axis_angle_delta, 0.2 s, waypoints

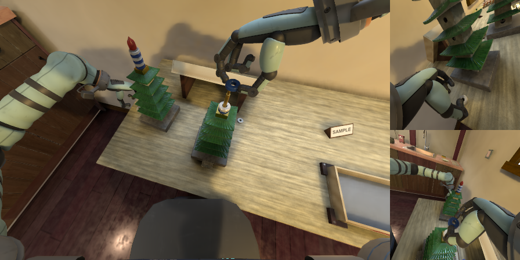R 378 -59 295, -28 29 -91, 72 70 0, 11, tips 15 22 91, 14 54 92, 5 38 53. L 551 236 42, -21 -14 -97, -56 83 0, 22, tips 14 -16 90, 14 -63 92, 6 -37 63. Base. Head 0 46. Camera 217 0 453, 46 0 -89, 0 -100 0

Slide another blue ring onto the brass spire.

right position: 0.0 0.0 0.0; rotation: 0.15 0.60 0.79 0.1; gripper: 0.8; thumb: -0.1 0.1 -0.1; index: 0.0 -0.3 -0.1; middle: 0.0 -0.1 0.2
left position: 0.0 0.0 -0.2; rotation: -0.02 1.00 -0.07 0.5; gripper: 2.2; thumb: -0.1 0.0 0.0; index: 0.0 0.0 0.0; middle: 0.0 0.0 -0.1
base: 0.0 0.0 0.0
